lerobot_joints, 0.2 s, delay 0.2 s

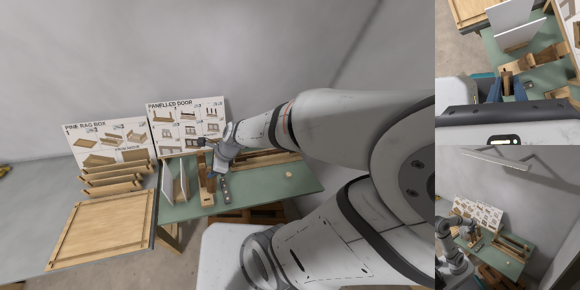R joints -24 -6 141 32 41 -90, 317 199 266, 0 37 -93, 100 0 0, 21. Torso joints 535. Base. Camera 3 154 766, 68 4 -73, 6 -100 0
{"j1.pos": -24.2, "j2.pos": -6.5, "j3.pos": 141.2, "j4.pos": 31.7, "j5.pos": 40.6, "j6.pos": -89.6, "grip.pos": 19, "t1.pos": 534.9, "forward.pos": 0.0, "left.pos": 0.0, "turn_left.pos": 0.0}

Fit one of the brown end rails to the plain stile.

{"j1.pos": -14.8, "j2.pos": -9.3, "j3.pos": 140.6, "j4.pos": 28.9, "j5.pos": 40.5, "j6.pos": -78.6, "grip.pos": 0, "t1.pos": 535.0, "forward.pos": 0.0, "left.pos": 0.0, "turn_left.pos": 0.0}
